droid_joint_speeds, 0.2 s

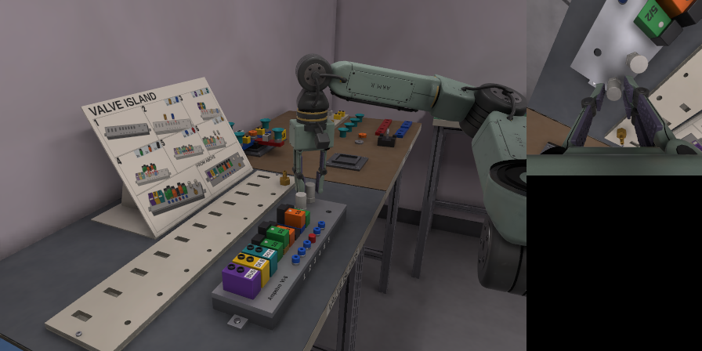R joints 86 105 -73 109 -70 101 -101, 611 -216 73, 0 0 -100, 80 61 0, 31. Torso joints 576. Base. Camera 333 535 425, 43 -82 -38, -89 -46 -2

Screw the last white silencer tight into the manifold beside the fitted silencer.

[0.01, -0.02, 0.02, -0.02, 0.02, 0.01, -0.06, 0.74, 0.000, 0.000, 0.000, 0.00]
